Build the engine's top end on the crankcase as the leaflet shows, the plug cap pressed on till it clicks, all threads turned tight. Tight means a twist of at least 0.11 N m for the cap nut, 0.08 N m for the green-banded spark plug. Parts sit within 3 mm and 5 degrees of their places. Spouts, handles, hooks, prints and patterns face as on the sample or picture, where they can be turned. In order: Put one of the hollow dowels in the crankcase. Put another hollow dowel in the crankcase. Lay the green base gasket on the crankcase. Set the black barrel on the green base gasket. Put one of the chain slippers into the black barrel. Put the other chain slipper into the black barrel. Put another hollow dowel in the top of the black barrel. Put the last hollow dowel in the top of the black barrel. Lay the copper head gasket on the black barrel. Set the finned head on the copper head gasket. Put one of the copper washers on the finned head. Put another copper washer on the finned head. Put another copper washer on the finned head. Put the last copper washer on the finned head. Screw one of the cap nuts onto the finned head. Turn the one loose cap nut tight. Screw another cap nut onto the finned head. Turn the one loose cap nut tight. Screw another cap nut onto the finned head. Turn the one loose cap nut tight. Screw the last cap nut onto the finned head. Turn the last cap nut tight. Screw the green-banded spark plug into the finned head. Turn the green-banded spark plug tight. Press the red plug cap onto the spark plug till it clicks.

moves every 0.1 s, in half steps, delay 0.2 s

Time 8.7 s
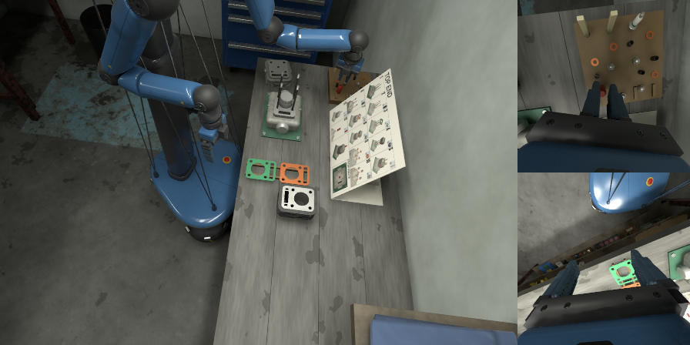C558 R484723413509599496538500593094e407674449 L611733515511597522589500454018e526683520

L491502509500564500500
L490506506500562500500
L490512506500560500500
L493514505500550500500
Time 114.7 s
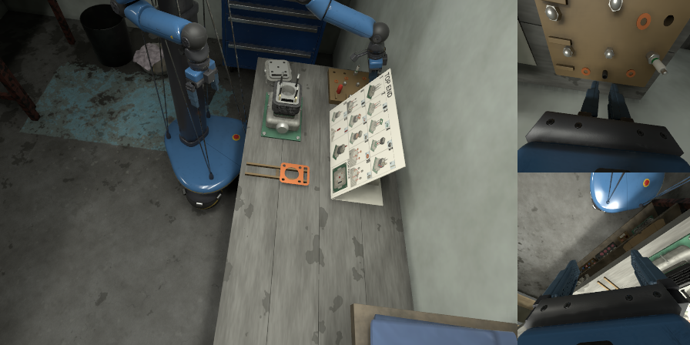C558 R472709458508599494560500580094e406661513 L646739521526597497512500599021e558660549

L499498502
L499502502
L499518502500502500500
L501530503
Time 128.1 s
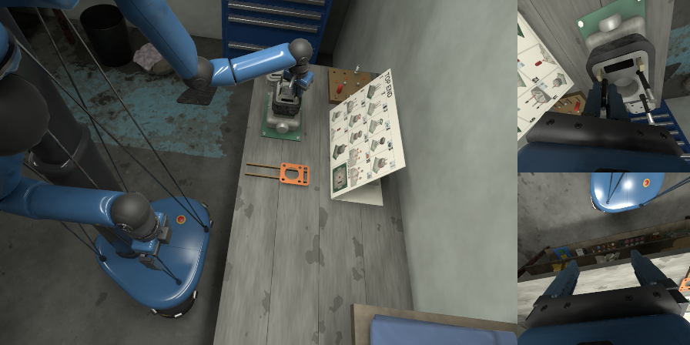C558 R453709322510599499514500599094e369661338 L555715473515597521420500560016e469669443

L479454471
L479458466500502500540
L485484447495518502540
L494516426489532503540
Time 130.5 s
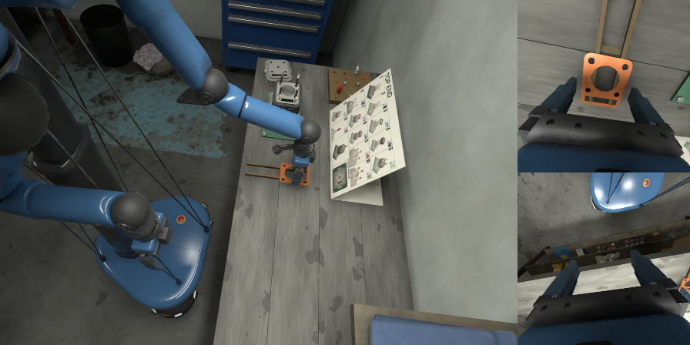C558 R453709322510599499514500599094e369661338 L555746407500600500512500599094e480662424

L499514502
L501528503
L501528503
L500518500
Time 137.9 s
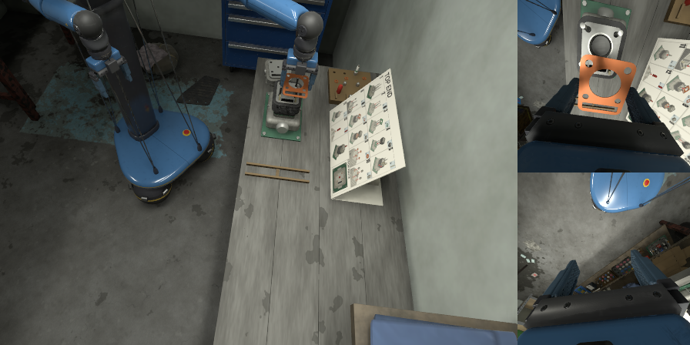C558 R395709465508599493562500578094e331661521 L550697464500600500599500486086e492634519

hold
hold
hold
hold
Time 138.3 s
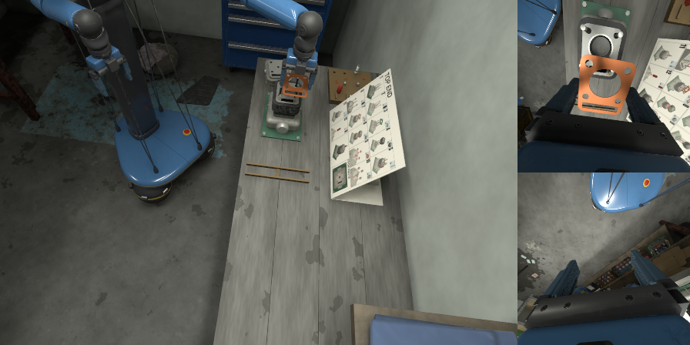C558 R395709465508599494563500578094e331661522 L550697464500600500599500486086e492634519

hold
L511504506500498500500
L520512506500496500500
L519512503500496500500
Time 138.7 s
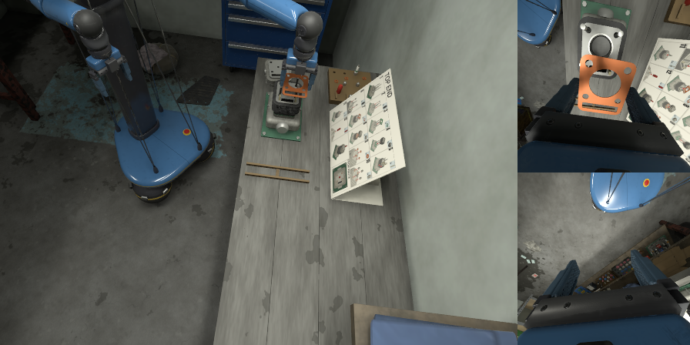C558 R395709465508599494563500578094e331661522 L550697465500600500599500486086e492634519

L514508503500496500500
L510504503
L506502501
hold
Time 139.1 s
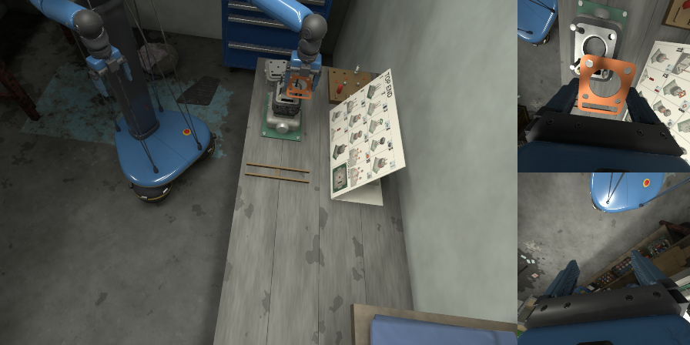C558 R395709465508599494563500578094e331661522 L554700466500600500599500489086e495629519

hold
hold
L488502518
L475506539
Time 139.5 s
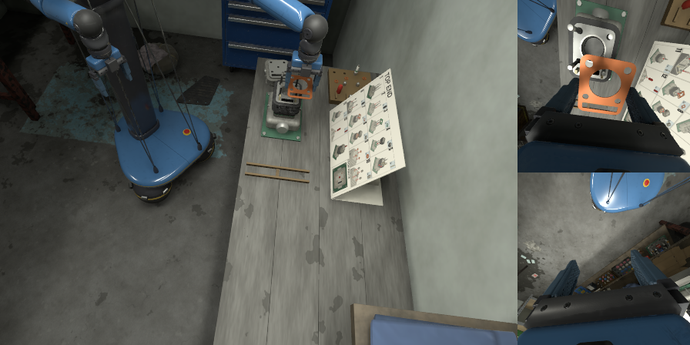C558 R395709465508599494563500578094e331661522 L554700466500600500599500489086e496627518

L467510553
L467508553
L477516535
L490522515499500502500
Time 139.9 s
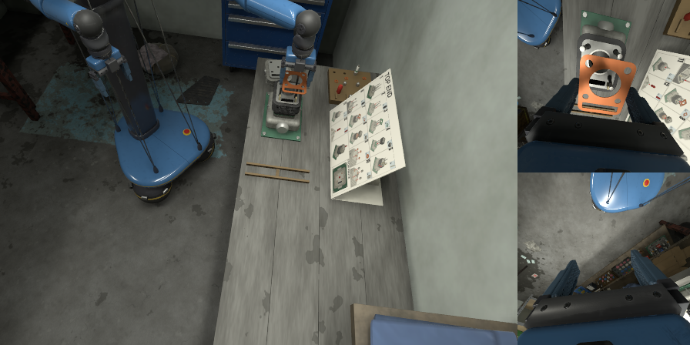C558 R395709465508599494563500578094e331661522 L549701474500600500599500489086e490641525

L498522504
L501518498
L500512500
hold
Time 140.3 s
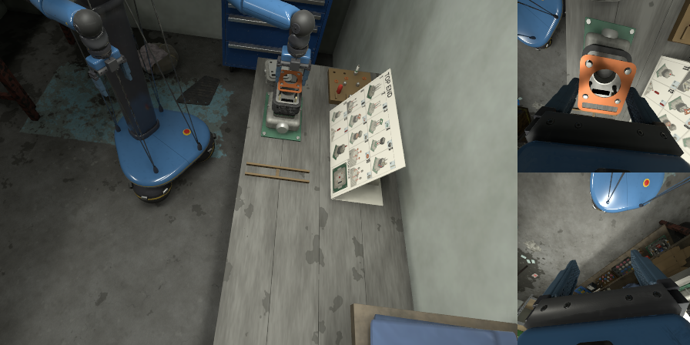C558 R395709465508599494563500578094e331661522 L547705477500600500599500489086e487647529

hold
hold
hold
L500518500
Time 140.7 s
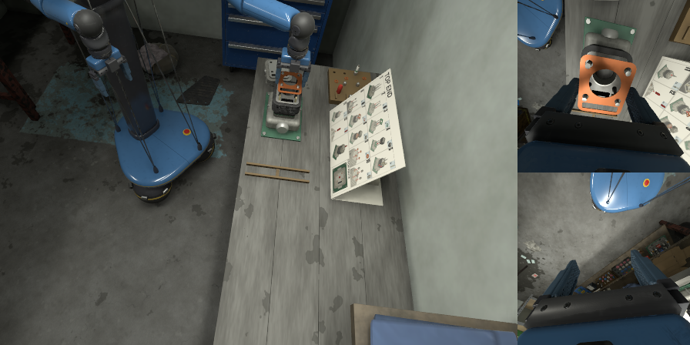C558 R395709465508599494563500578094e331661522 L547706477500600500599500489086e487647529

L500536500
L498540499
L498534499
L500524500
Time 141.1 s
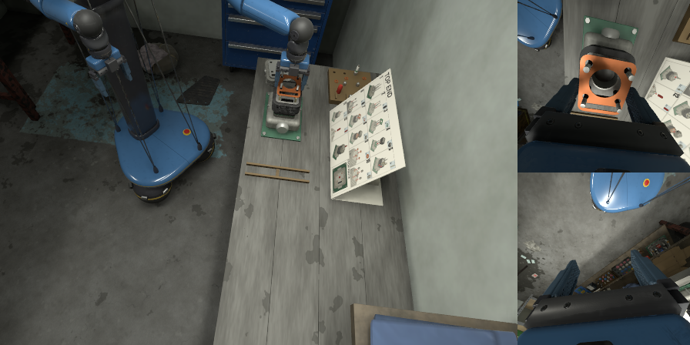C558 R395709465508599494563500578094e331661522 L547712477500600500599500489086e487647529

L500516500
L500512500
L498512499
L499518502
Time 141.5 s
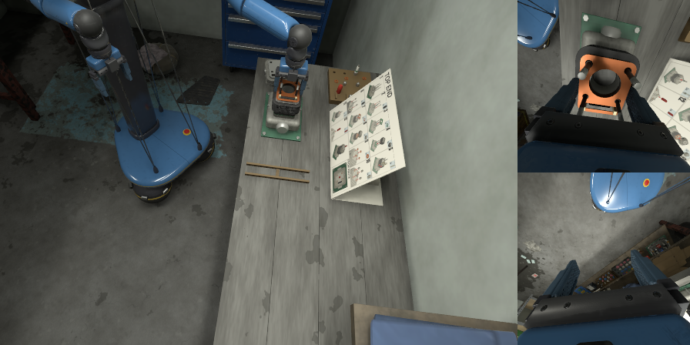C558 R395709465508599494563500578094e331661522 L547716477500600500599500489086e487647529

L499524502
hold
L499516502
hold
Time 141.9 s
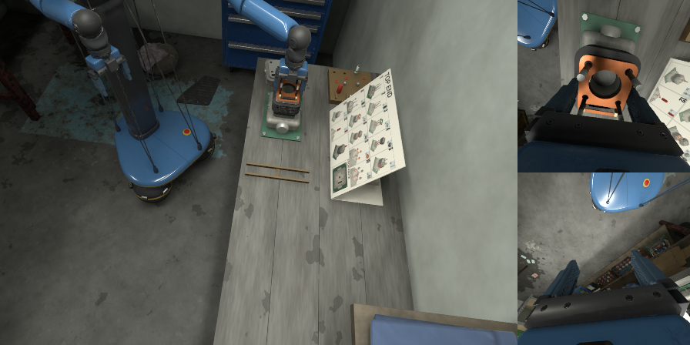C558 R394709466508599494563500578094e331660522 L547718477500600499599500489086e488646528

hold
hold
L499506502501500503508
L499502502
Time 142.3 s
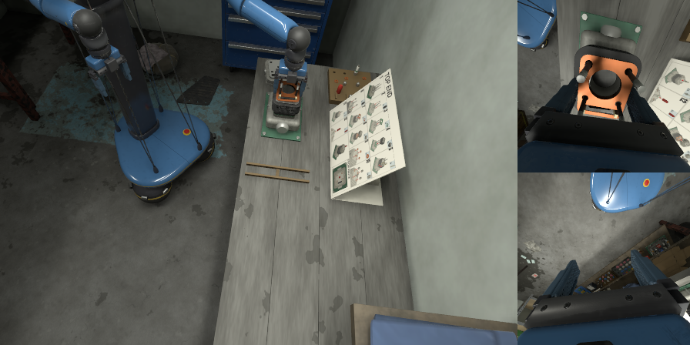C558 R394709466508599494563500578094e331661522 L547718477501600499599499489086e487646528

hold
hold
hold
hold
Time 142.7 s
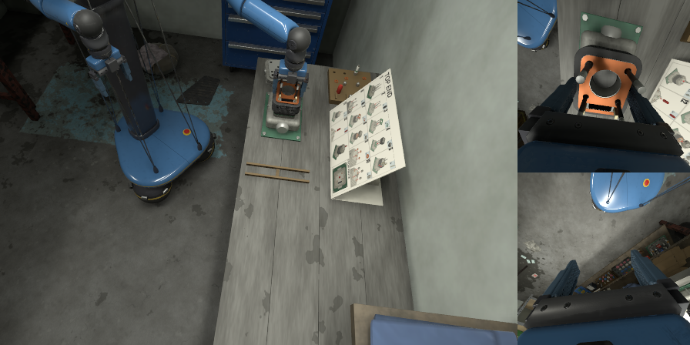C558 R395709465508599494563500578094e331661522 L547719477500600500599500489094e487646529

hold
hold
hold
L504484514501498498500
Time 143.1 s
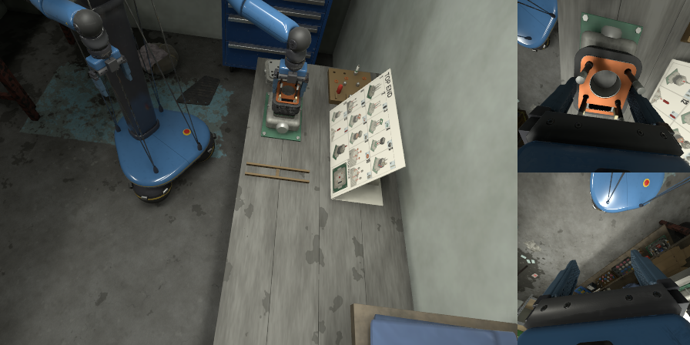C558 R395709465508599494563500578094e331661522 L547719477500600500599500489094e487646528

L507470533504498497500
L504474564505498498500
L501486591506494501500
L495506602504492500500
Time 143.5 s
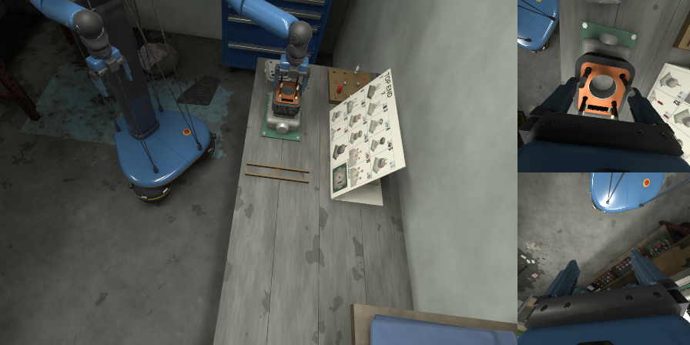C558 R395709465508599494563500578094e331661522 L548714482501600501599499490094e486649531

L490522599504492500500
L486536594502492501500
L486544590500492500500
L487552584500492500500
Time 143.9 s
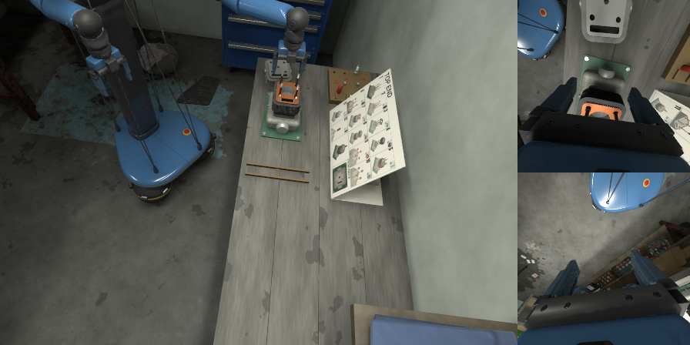C558 R395709466508599494563500578094e331661522 L547717504500600504600500495094e480659543

L489556580497492501500
L491556579496492500500
L495552577496492498500
L496540562498494499500
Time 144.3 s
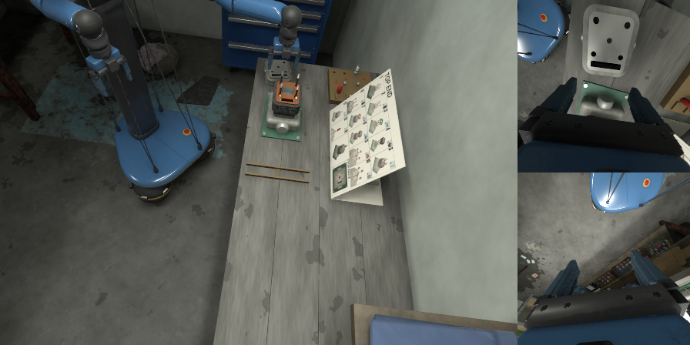C558 R395709465508599494563500578094e331661522 L544728522500600503600500502094e473666554

L497528544497496501500
L500518530
L499512518500498500500
L499508511
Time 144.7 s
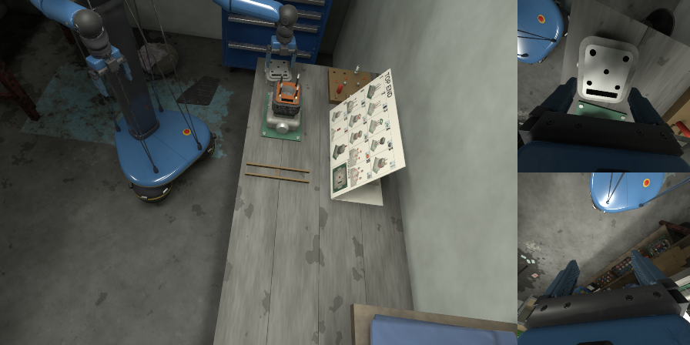C558 R395709466508599494563500578094e331661522 L544737535500600500600500506094e469669560

L498506508
hold
hold
hold
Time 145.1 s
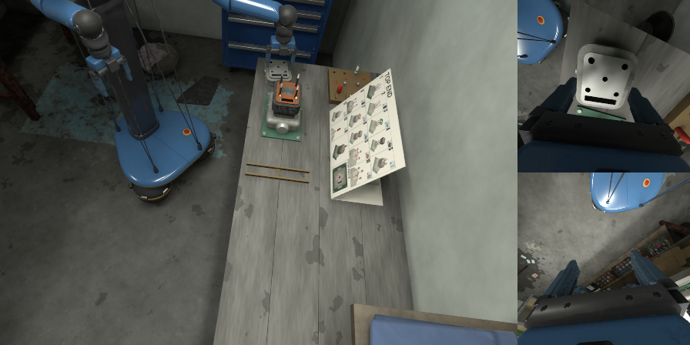C558 R395709465508599494563500578094e331661522 L544738537500600500600500506094e469669562

L501518498
L503534499
L502530501
L500520500
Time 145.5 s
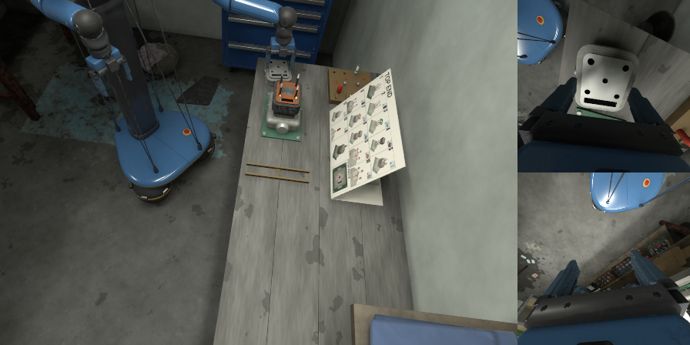C558 R395709465508599494563500578094e331661522 L544741537500600500600500506094e469669562

L500510500
hold
hold
L500500500500500500483
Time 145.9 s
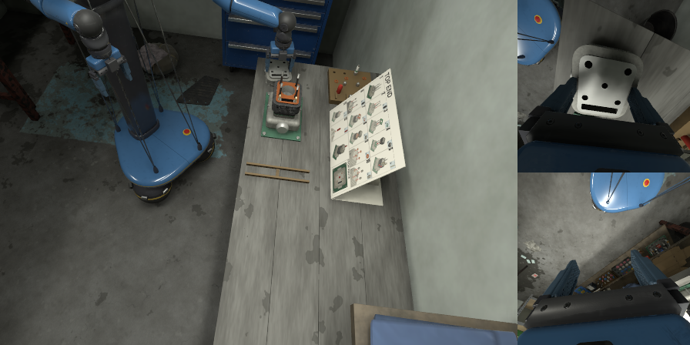C558 R395709465508599494563500578094e331661522 L544745537500600500600500506094e470669561

hold
hold
hold
hold
hold
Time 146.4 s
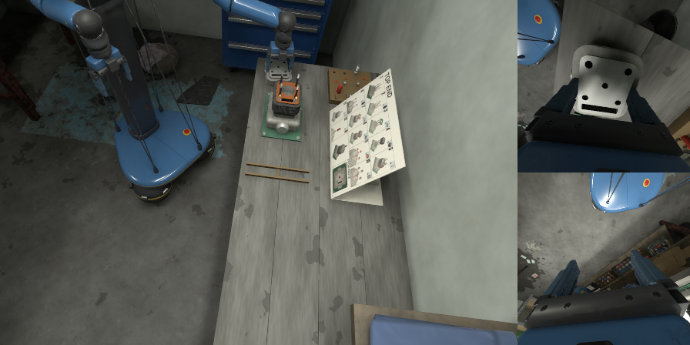C558 R395709465508599494563500578094e331661522 L544745537500600500600500506086e470669561

hold
hold
L502474496
L504446493
L512416482499502497500
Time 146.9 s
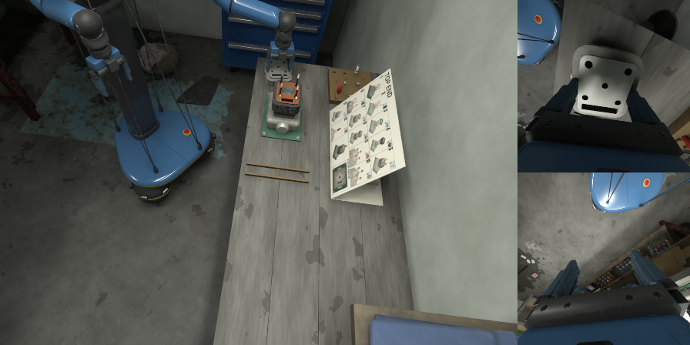C558 R395709465508599494563500578094e331661522 L544745537500600500600500506086e470669561

L515396472499504497500
L520390467500504500500
L522394467
L523402462501502498500
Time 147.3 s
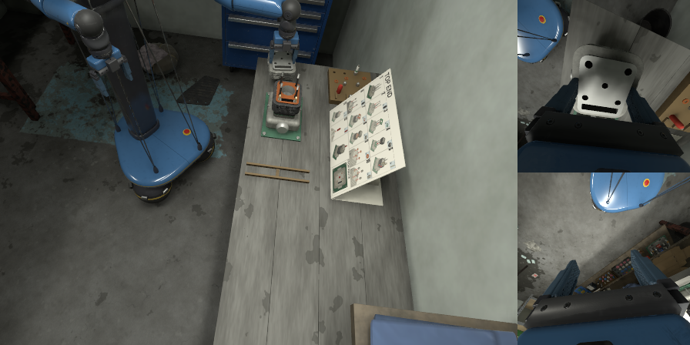C558 R395709466508599494563500578094e331661522 L546727533500600500600500505086e470669560

L525406457499502497500
L525408450498504499500
L520412442
L514420432500502500500
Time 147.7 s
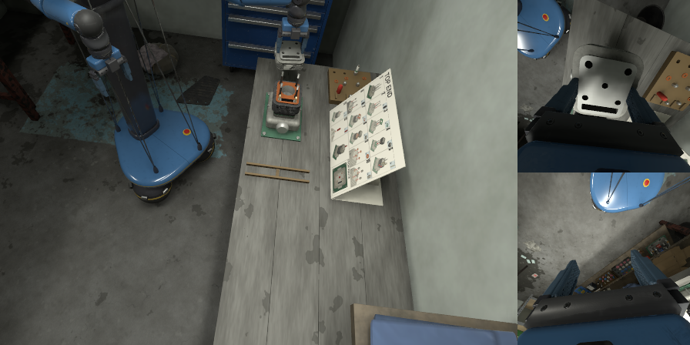C558 R395709465508599494563500578094e331661522 L552708524500600500600500503086e478664555

L508430425501504498500
L505440419499506497500
L500450411
L494462406500504500500
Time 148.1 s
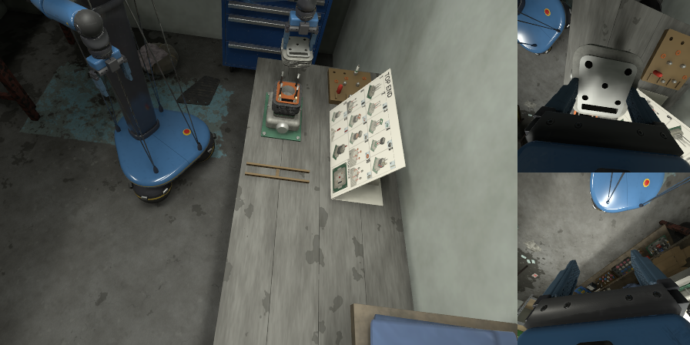C558 R395709465508599494563500578094e331661522 L555693509500600500600500500086e486657546

L488474405500506500500
L483484405500508500500
L479492407498508499500
L479498421498506499500
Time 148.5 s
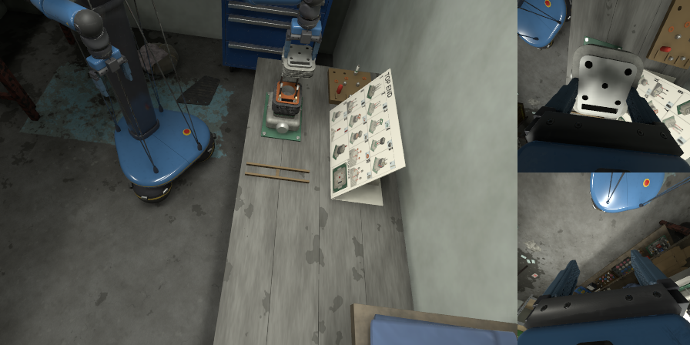C558 R395709465508599494563500578094e331661522 L553687488500600500600500496086e490648535

L481502438500506500500
L486500458500506500500
L488500476
L493498487498502499500
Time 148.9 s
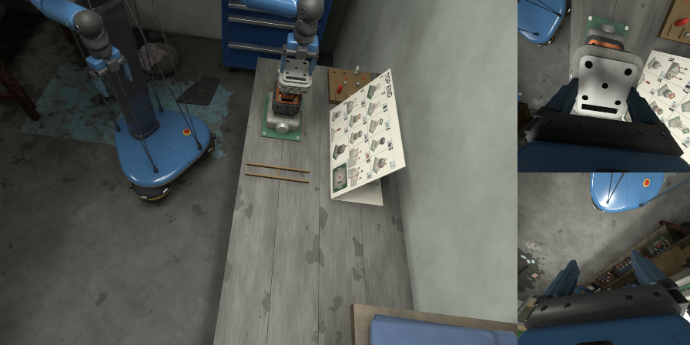C558 R395710465508599494563500578094e331661522 L549689471500600500600500491086e490641525

L495496493500502500500
hold
hold
hold
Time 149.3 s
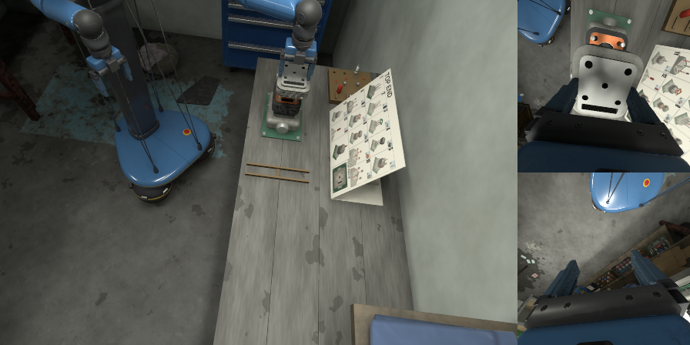C558 R395709465508599494563500578094e331661522 L548690468500600500599500489086e489640523

hold
hold
L496490503
hold
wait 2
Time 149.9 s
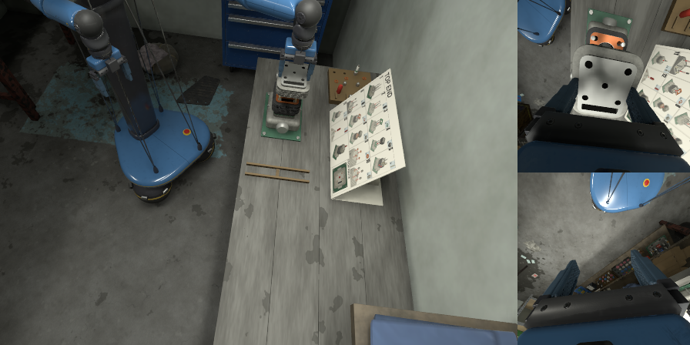C558 R395710465508599494563500578094e331661522 L548690468500600500599500489086e489640523

L498494521
L496500541
L496506546
L496508537
L496510520
